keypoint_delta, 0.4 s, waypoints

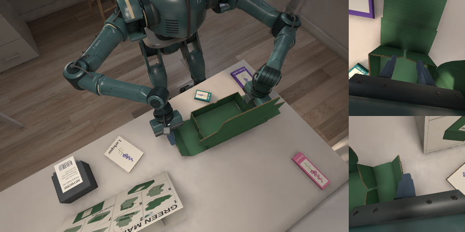R -24 744 235, 19 88 -44, -91 -1 -42, 0. L 301 755 391, 1 100 -1, 41 -1 -91, 49. Base. Camera 836, -2 91 42, 100 2 0

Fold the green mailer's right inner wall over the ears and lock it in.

R468531483502500502502501502 L502513498501500499497498507 B500500500
